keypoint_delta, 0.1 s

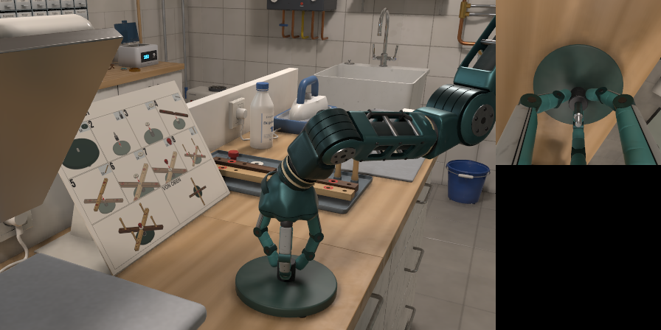R 68 433 739, 0 100 0, 78 0 -62, 28, tips 0 -22 152, 19 11 152, -19 11 152. Base. Camera 481, 0 33 94, 100 -1 0

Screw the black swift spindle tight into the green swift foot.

R500484500494500505506500495t500495499i505503499m495503499 B500500500
